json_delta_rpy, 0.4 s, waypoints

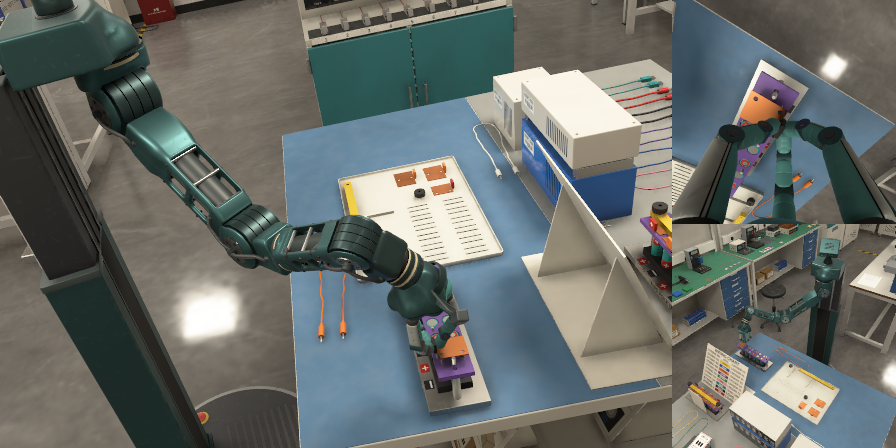R 435 -462 126, 6 -1 -100, -97 22 -6, 2, tips 0 -14 153, 6 4 150, -6 4 151. Base. Camera 202 -1139 880, 15 81 -57, 94 -29 -18

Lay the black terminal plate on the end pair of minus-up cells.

{"arm": {"position": {"x": -0.9, "y": 0.0, "z": -11.7}, "rotation": {"roll": 0.3, "pitch": -0.6, "yaw": 0.7}, "grip": 0.00, "thumb": {"thumb_x": 0.0, "thumb_y": 14.0, "thumb_z": -8.0}, "index": {"index_x": -10.0, "index_y": -7.0, "index_z": -7.0}, "middle": {"middle_x": 11.0, "middle_y": -7.0, "middle_z": -8.0}}}
